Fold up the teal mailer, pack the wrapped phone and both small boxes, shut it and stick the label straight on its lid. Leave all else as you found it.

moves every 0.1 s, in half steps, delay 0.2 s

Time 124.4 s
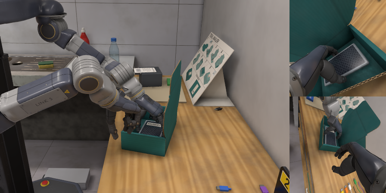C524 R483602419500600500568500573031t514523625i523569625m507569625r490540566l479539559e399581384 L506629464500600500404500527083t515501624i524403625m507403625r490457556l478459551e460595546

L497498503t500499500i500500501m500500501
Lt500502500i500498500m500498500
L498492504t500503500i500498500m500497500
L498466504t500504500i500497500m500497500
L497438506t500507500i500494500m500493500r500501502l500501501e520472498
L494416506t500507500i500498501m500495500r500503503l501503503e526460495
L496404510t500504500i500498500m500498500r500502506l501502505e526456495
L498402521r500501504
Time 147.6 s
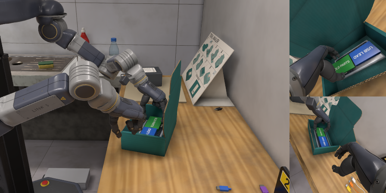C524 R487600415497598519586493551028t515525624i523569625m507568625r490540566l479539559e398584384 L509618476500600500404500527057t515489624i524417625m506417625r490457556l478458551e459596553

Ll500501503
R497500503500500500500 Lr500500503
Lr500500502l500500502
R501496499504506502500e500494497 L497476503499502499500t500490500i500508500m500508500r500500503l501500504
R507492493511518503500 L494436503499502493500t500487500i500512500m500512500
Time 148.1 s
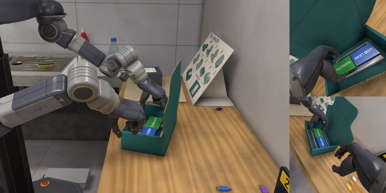C524 R487599415498598521587492549028t515525624i523569625m507568625r490540566l479539559e397584384 L509617476500600500404500527065t515494624i524414625m506413625r490459563l478460556e460595553

R510492488518526505500 L492406500496500484500t500487500i500512500m500512500e523464498
R510492488520530506500 L489400497493500479500t500489500i500511500m500512500e523464498
R509492486520530506500 L490400498492500474500t500492500i500505500m500505500e518468499
R510490488520528503500 L489402497492500472500t500498500i500505500m500505500e516470496
R510490488520528503500 L494402494492500472500t500498500e517466492
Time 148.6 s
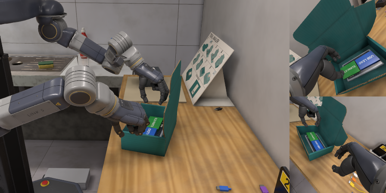C524 R489598413499595532594491532028t515525624i523569625m507568625r490540566l479539559e396585384 L508600475511599497404511527038t515480624i524427625m506427626r490459566l479461560e464589552

R510492488520528503500 L504404493492500472500t501498499i499503499m500503499r500500499l500500499e519462491
R512494489521528505500 L521408491492500474500t500498500i500501500m500501500r500501500e517458489
R513492490523526503500 L537416487493500481500e517456486
R514492492523526503500 L553424486495500486500i500499500m500499500e515456483
R513494493524526502500 L563430485496500487500l500500501e513458482
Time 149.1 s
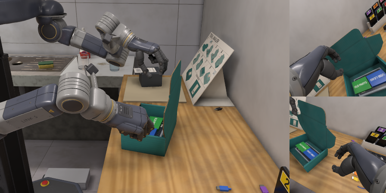C524 R493596409506586550600491504028t515525624i523569625m507568625r490540566l479539559e394587385 L510573473536593490411537525027t515475624i523433625m506432625r490460566l479461559e469579550

R514494495523526501500 L561448486497500489500e509466483
R516494496524524499500 L551478487e505482487
R516494499526522498500 L536494491
R517496500527520496500 L514500498499500499500
R520498503528520495500
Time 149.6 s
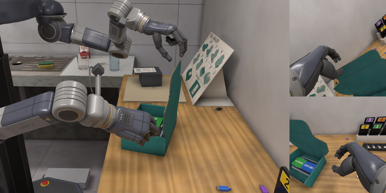C524 R498594408519573565597495478028t515525624i523569625m507568625r490540566l479539559e392592387 L526558468545589488415546524028t515475624i523432625m506431625r490460566l478461560e472568546

R520498506530518491500 L498500504
R521500510529516489500 L498500504
R522500512530514488500
R524500513529514487500e502528528
R525502512529514487500e502526528
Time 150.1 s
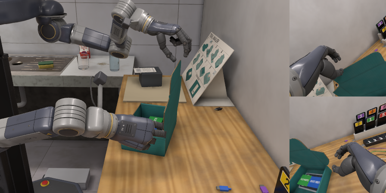C524 R504593409535552578592498460028t515525624i523569625m507568625r490540566l479539559e392600393 L528558467545588487415547524028t515475624i523432625m506431625r490460566l478461560e472568546

R521502513527512488500
R515500510521508491500
R508498506511506495500
R503498503
R499500501501500499500
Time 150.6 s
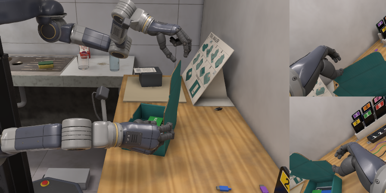C524 R511592412548526584587500450028t515525624i523569625m507568625r490540566l479539559e392607400 L528558468545588487415547524028t515475624i523432625m506431625r490460566l478461560e472568546

R497498503
hold
hold
hold
hold
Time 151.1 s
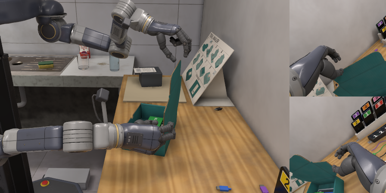C524 R512592412549524584586500449028t515525624i523569625m507568625r490540566l479539559e392608401 L528558468545588487415547524028t515475624i523432625m506431625r490460566l478461560e472568546

R498498504
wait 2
R499498501
L499502501t500496500i500503500m500504500
L499516501t500495500
L501532501i500503500m500505500
L501540501t500496500i500504500m500505500
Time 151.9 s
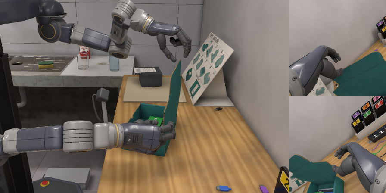C524 R512592412549524584586500449028t515525624i523569625m507568625r490540566l479539559e392608401 L528559467545588487415547524025t515473624i523433625m506433625r490460566l478461560e472569546

L501540501t500496500m500505500
L500524503i500504500m500505500
Lt500496500i500504500m500505500
Lt500496500i500504500m500505500
L499498501t500496500i500504500m500505500
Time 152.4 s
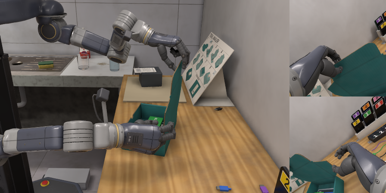C524 R512592412549524584586500449028t515525624i523569625m507568625r490540566l479539559e392607401 L529567467545588487415547524013t515467624i523438625m506441625r490460566l478461560e470575547

Lt500495500i500504500m500505500
L497498503499500499500t500495500i500504500m500505500
L487500507497500489500t500500499i500504501m500501500
L477502508495500480500t500501499i500504500m500500499
L471506511492500474500t500498499i500503500m500503499e487534529
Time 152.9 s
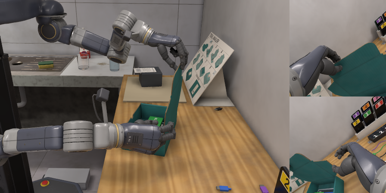C524 R512592412549524584586500449028t515525624i523569625m507568625r490540566l479539559e392607401 L529567467546588487415547524004t515463625i524444625m507446626r490460566l478461560e470575547

L469508511491500470500t500492498i499502498m499504498r500499499l500500499e482540534
L469512511491500467500t501487497i499503498m499506498r500500497l500500497e477548531
L469518511491500467500t501485496i498506497m499507497l501500497e471552528
L471522511491500467500t501488496m500508496r500500497e467552526
L473526509491500467500t501490497i498508497m499509495r500500497l501499498e464552526
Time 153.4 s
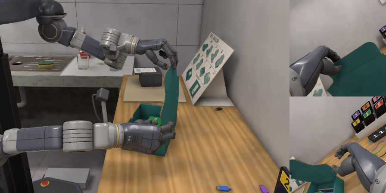C524 R512592412549524584586500449028t515525624i523569625m507568625r490540566l479539559e392608401 L522568469568570481432571519001t515461624i524444625m506446626r490460564l478460558e466585555

L479534509491500467500m499510495r500500497l501500498e460552524
L484542507492500469500e458550523
L490548504492498469500t501493498i499508498r500500497l500500498e458546520
L496554504491498470500t501492497m499510495l500500498e460540516
L500554503491500470500e467530512
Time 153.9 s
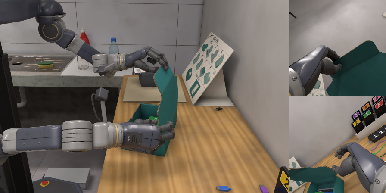C524 R511592412549524584586500449028t515525624i523569625m507568625r490540566l479539559e392607401 L515572471587543476458590512000t515457623i523443626m506444627r490460561l479460555e456598562

L501552501492500469500r500499498l500499498
L506548500492500469500
L507544499491500470500
L510536499495500477500t501490497i499505498m500509496r499499499l500499499
L510526499497500489500
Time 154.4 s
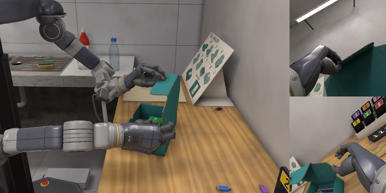C524 R512592412549524584586500449028t515525624i523569625m507568625r490540566l479539559e392607401 L515582471596513473488599503000t515459624i524445626m506445626r490459558l479459552e449605564

L506502500503500509500
L499478501508500526500t500489496m499511496r500498499
L497466503509500536500
L500462503510500537500
L504462502510500537500
